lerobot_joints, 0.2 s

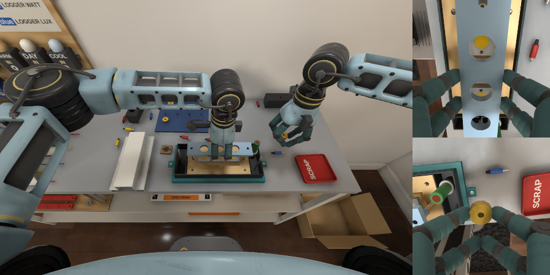R joints 107 60 -107 116 -79 87 -31, 406 -232 952, -11 1 -99, -9 -100 0, 20, tips 19 -18 130, 19 18 131, -19 6 127, -19 -7 127. L joints 90 11 -95 97 -91 85 86, 398 -43 913, 0 -1 -100, 100 0 0, 40, tips 18 29 131, 19 -28 131, -19 -28 131, -19 28 131. Torso joints 674. Base. Head 0 55. Camera 126 -1 1363, 57 0 -82, 0 -100 0
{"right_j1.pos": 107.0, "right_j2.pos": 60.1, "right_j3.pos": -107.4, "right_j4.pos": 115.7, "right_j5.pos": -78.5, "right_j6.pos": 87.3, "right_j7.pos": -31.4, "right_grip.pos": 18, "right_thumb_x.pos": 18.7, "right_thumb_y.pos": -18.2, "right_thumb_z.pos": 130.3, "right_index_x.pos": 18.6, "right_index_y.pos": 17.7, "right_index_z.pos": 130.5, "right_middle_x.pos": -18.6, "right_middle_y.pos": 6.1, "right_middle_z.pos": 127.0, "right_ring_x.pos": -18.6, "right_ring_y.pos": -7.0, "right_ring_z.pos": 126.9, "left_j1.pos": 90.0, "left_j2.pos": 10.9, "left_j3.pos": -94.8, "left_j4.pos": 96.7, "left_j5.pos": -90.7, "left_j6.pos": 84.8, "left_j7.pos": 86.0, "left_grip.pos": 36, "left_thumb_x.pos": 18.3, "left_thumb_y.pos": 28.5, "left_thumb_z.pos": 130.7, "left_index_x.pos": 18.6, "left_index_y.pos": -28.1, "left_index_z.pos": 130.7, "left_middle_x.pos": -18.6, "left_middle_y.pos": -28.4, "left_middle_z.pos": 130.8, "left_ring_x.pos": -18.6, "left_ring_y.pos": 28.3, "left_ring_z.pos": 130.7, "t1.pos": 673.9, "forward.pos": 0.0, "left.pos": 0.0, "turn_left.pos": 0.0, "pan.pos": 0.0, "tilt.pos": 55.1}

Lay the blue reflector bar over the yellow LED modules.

{"right_j1.pos": 107.0, "right_j2.pos": 60.1, "right_j3.pos": -107.4, "right_j4.pos": 115.8, "right_j5.pos": -78.6, "right_j6.pos": 87.3, "right_j7.pos": -31.4, "right_grip.pos": 4, "right_thumb_x.pos": 18.7, "right_thumb_y.pos": -8.4, "right_thumb_z.pos": 127.1, "right_index_x.pos": 18.6, "right_index_y.pos": 1.9, "right_index_z.pos": 124.0, "right_middle_x.pos": -18.6, "right_middle_y.pos": 2.9, "right_middle_z.pos": 125.7, "right_ring_x.pos": -18.6, "right_ring_y.pos": -4.5, "right_ring_z.pos": 125.2, "left_j1.pos": 90.0, "left_j2.pos": 11.0, "left_j3.pos": -95.6, "left_j4.pos": 96.8, "left_j5.pos": -90.9, "left_j6.pos": 83.9, "left_j7.pos": 86.0, "left_grip.pos": 23, "left_thumb_x.pos": 18.3, "left_thumb_y.pos": 16.7, "left_thumb_z.pos": 128.1, "left_index_x.pos": 18.6, "left_index_y.pos": -8.2, "left_index_z.pos": 125.0, "left_middle_x.pos": -18.6, "left_middle_y.pos": -8.4, "left_middle_z.pos": 125.1, "left_ring_x.pos": -18.6, "left_ring_y.pos": 8.3, "left_ring_z.pos": 125.1, "t1.pos": 674.3, "forward.pos": 0.0, "left.pos": 0.0, "turn_left.pos": 0.0, "pan.pos": 0.1, "tilt.pos": 55.1}
